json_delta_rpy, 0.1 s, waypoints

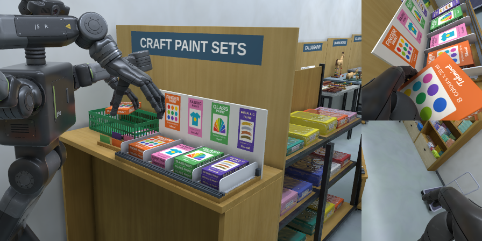R 382 -326 406, 0 0 -100, 100 0 0, 96, tips 15 -12 123, 21 106 124, 4 106 125, -13 107 122, -28 104 102. L 175 554 209, 4 -1 -100, -98 19 -4, 96, tips 15 18 120, 21 -113 119, 4 -112 122, -13 -111 119, -29 -108 100. Base. Camera 515 -1161 613, -3 96 -26, 100 3 2

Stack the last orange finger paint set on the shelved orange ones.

{"right": {"position": {"x": 0.2, "y": 0.1, "z": -0.7}, "rotation": {"roll": 0.0, "pitch": 0.1, "yaw": 0.0}}, "left": {"position": {"x": 37.0, "y": -30.8, "z": -15.0}, "rotation": {"roll": 0.4, "pitch": -0.4, "yaw": -12.0}, "thumb": {"thumb_x": -2.3, "thumb_y": -11.1, "thumb_z": 3.0}, "index": {"index_x": -0.9, "index_y": 7.9, "index_z": 2.7}, "middle": {"middle_x": 0.3, "middle_y": 4.9, "middle_z": 0.7}, "ring": {"ring_x": 0.7, "ring_y": 7.3, "ring_z": 2.5}, "little": {"little_x": 0.0, "little_y": -0.1, "little_z": 0.1}}, "base": {"forward": 0.1, "left": 0.9, "turn_left": 0.0}}
